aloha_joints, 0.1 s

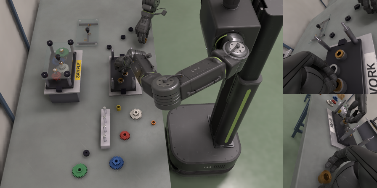R joints 99 79 -126 131 79 -31 -11, 371 -217 22, 0 0 -100, 50 87 0, 35, tips 12 16 105, 20 63 105, 5 63 105, -8 34 56, -18 33 50. L joints 95 36 -113 113 62 -38 39, 479 26 53, 0 0 -100, -61 79 -1, 0, tips 13 -37 101, 19 -45 104, 5 -45 103, -8 -34 53, -18 -33 49. Torso joints 710. Base. Camera 457 1000 1173, -3 -60 -80, -100 5 0
[1.654, 0.633, -1.967, 1.966, 1.076, -0.660, 0.681, 0.00, 0.013, -0.037, 0.101, 0.019, -0.045, 0.104, 0.005, -0.045, 0.103, -0.008, -0.034, 0.053, -0.018, -0.033, 0.049, 1.729, 1.384, -2.207, 2.278, 1.386, -0.550, -0.185, 0.43, 0.012, 0.016, 0.105, 0.020, 0.063, 0.105, 0.005, 0.063, 0.105, -0.008, 0.034, 0.056, -0.018, 0.033, 0.050, 0.710, 0.000, 0.000, 0.000]

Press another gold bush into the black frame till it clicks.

[1.635, 0.631, -1.970, 1.957, 1.054, -0.652, 0.686, 0.00, 0.013, -0.040, 0.101, 0.019, -0.043, 0.104, 0.005, -0.044, 0.103, -0.008, -0.034, 0.051, -0.017, -0.033, 0.047, 1.728, 1.383, -2.206, 2.278, 1.385, -0.550, -0.183, 0.43, 0.013, 0.016, 0.105, 0.020, 0.063, 0.105, 0.005, 0.063, 0.105, -0.008, 0.034, 0.056, -0.018, 0.033, 0.050, 0.710, 0.000, 0.000, 0.000]
